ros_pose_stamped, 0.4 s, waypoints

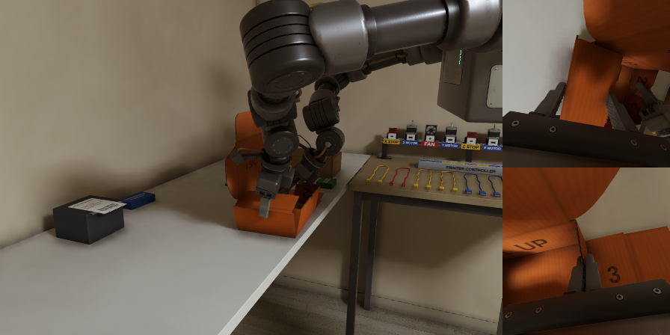R 524 -154 842, 63 -4 -77, -7 -100 0, 2. L 513 69 886, 23 -46 -86, -7 -89 46, 67. Base. Camera 285 958 1191, 28 -93 -23, -96 -29 0
right_pose: {position: {x: 0.5242, y: -0.1537, z: 0.8421}, orientation: {x: 0.941, y: -0.034, z: 0.338, w: 0.011}}
right_gripper: {position: 0.0022}
left_pose: {position: {x: 0.5125, y: 0.0694, z: 0.8860}, orientation: {x: 0.964, y: -0.005, z: 0.118, w: 0.237}}
left_gripper: {position: 0.0668}
base: {forward: 0.0000, left: 0.0000, turn_left: 0.000}

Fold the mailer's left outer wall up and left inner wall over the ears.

right_pose: {position: {x: 0.5250, y: -0.1541, z: 0.8272}, orientation: {x: 0.939, y: -0.032, z: 0.342, w: 0.011}}
right_gripper: {position: 0.0000}
left_pose: {position: {x: 0.5141, y: 0.0472, z: 0.8868}, orientation: {x: 0.971, y: -0.008, z: 0.118, w: 0.208}}
left_gripper: {position: 0.0663}
base: {forward: 0.0001, left: 0.0000, turn_left: -0.001}
